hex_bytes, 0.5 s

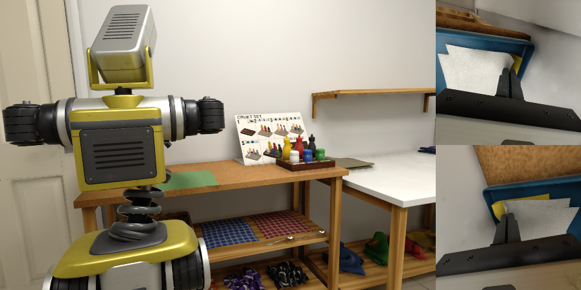R -368 267 1253, -22 88 42, 22 46 -86, 2. L -556 267 1206, 0 89 45, -22 -44 87, 2. Base. Camera 301, -1 15 99, 100 4 0

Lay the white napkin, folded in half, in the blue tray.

7FC7F9800800800800D64807807804800800800E2E800800800
